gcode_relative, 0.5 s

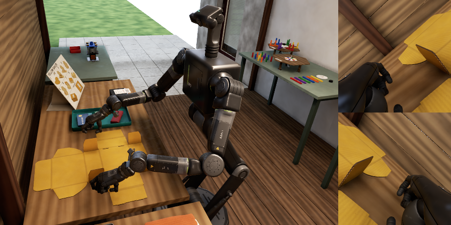R 575 -236 838, 26 5 -96, 95 14 26, 29, tips 16 16 107, 16 78 108, 6 44 75, -10 40 66, -21 39 59. L 577 236 840, 26 -4 -96, -95 15 -26, 29, tips 16 -16 107, 16 -78 108, 6 -43 74, -10 -40 66, -21 -39 60. Base. Camera 656 1136 1728, -33 -81 -48, -94 35 5

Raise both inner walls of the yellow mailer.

T1 G91 G1 X-23.2 Y-55.3 Z-9.4 A0.1 B-0.1 C-3.0 S29.5
T2 G91 G1 X-21.1 Y55.8 Z-10.0 A-0.1 B-0.1 C3.4 S29.0
